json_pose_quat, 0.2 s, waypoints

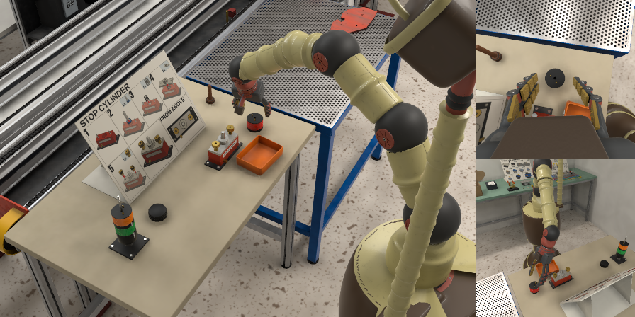R 776 -160 92, 21 -39 -90, -89 -46 -1, 80. Base. Camera -318 938 1383, 52 -49 -70, -69 -72 -2
{"arm": {"position": [0.776, -0.160, 0.092], "rotation": [0.113, 0.833, -0.506, 0.195], "gripper": 0.080}, "base": [0.000, 0.000, 0.000]}

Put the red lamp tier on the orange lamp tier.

{"arm": {"position": [0.778, -0.163, 0.078]}}
